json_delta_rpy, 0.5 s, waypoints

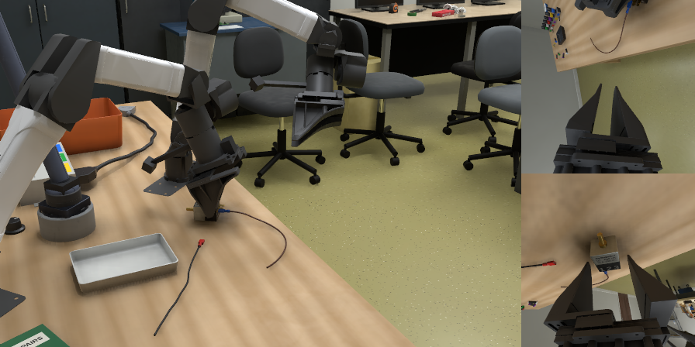R 223 154 827, 38 11 -92, -30 95 0, 62. L 340 295 934, 23 -71 -66, -26 61 -75, 22. Camera 743 -755 1332, -38 84 -39, 91 41 0

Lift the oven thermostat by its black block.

{"right": {"position": {"x": -0.1, "y": -0.6, "z": -4.9}, "grip": 0.65}, "left": {"position": {"x": -0.4, "y": 0.1, "z": 0.0}}}
